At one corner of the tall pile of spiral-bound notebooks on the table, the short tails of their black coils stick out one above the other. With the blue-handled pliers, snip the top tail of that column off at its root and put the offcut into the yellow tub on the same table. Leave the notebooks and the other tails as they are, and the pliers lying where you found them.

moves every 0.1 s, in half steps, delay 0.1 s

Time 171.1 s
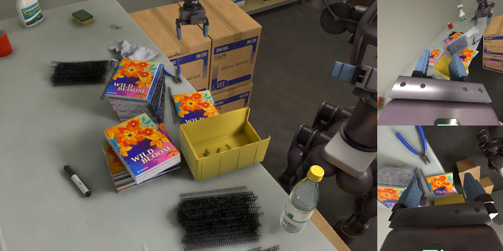C547 R508689546503599486598500521094e578602579 L595634428410499544535558573044e703613354

done
